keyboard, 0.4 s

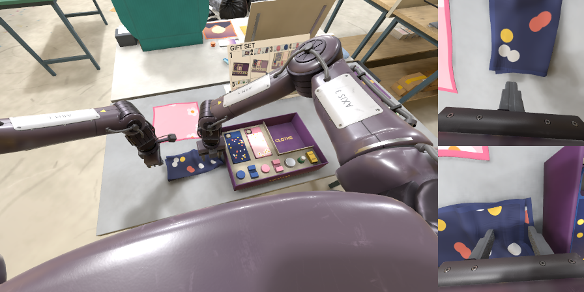R -33 675 329, -3 100 -1, 97 3 23, 61. L -247 638 286, 0 100 -1, 24 0 -97, 0. Base. Head -14 60. Camera 691, 0 87 50, 100 0 0

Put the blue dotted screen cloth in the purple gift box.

R> f3
